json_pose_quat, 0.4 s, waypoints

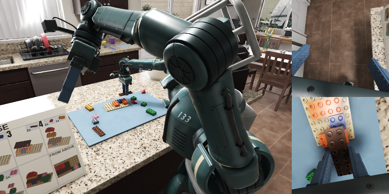R 277 -659 91, 1 0 -100, 38 -92 0, 31. L 433 96 451, 39 49 -78, 28 -87 -41, 110. Base. Camera 300 500 646, -13 -88 -46, -99 14 1
{"right": {"position": [0.277, -0.659, 0.091], "rotation": [0.002, -0.981, -0.196, -0.004], "gripper": 0.031}, "left": {"position": [0.433, 0.096, 0.451], "rotation": [0.241, -0.938, -0.092, -0.230], "gripper": 0.110}, "base": [0.000, 0.000, 0.000]}

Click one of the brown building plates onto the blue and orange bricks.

{"right": {"position": [0.322, -0.645, 0.066], "rotation": [0.000, -0.980, -0.197, -0.005], "gripper": 0.000}, "left": {"position": [0.432, 0.096, 0.451], "rotation": [0.239, -0.941, -0.090, -0.224]}}
